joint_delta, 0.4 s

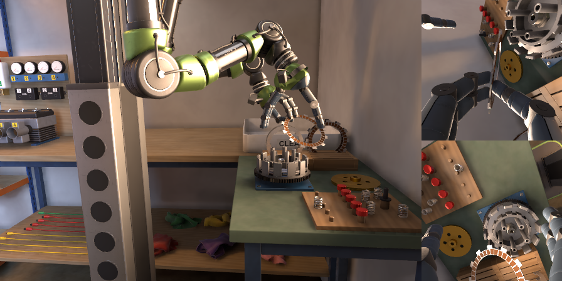R joints -40 -6 116 -38 -91 -130, 403 -52 1043, 0 -11 -99, -94 34 -4, 126, tips 0 -75 146, 12 74 147, -12 74 147. L joints 2 -24 122 12 -79 -57, 424 117 1037, 58 -65 -49, -19 48 -86, 0, tips 0 7 144, 12 -7 146, -12 -7 146. Torso joints 810. Base. Camera 296 -873 1167, -13 97 -20, 99 12 -3

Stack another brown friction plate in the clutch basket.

R500500500500500500500t500500500i500500500m500500500 L455372442665747521500t500478487i500518491m500519490
